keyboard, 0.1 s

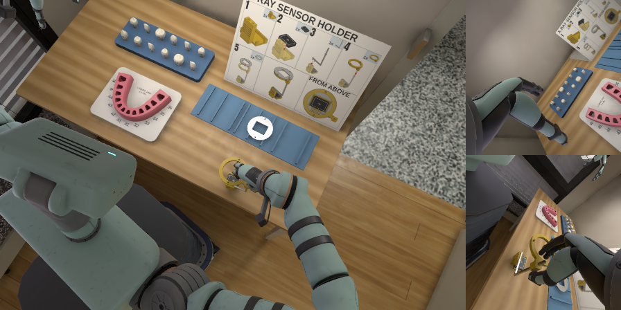R 37 829 191, -3 100 1, -70 -3 71, 37, tips 12 15 104, 18 63 106, 3 65 105. L -409 611 551, 0 100 0, -65 0 -76, 81, tips 13 10 103, 18 -89 104, 3 -90 105. Base. Camera 961, 0 95 31, 100 0 0

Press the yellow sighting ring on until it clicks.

R> z7 index 0 1 0
